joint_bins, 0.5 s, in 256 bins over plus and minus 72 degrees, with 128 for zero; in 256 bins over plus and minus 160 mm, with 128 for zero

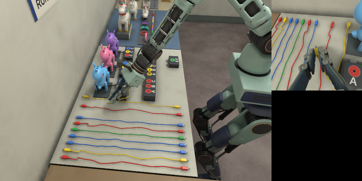R joints -15 44 -1 109 -47 -17 32, 636 210 88, 55 35 -76, 54 -84 0, 11. Torso joints 382. Base. Camera 419 800 749, 13 -70 -70, -98 -19 1

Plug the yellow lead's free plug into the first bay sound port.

92 117 104 118 173 183 156 0 128 128 128 128
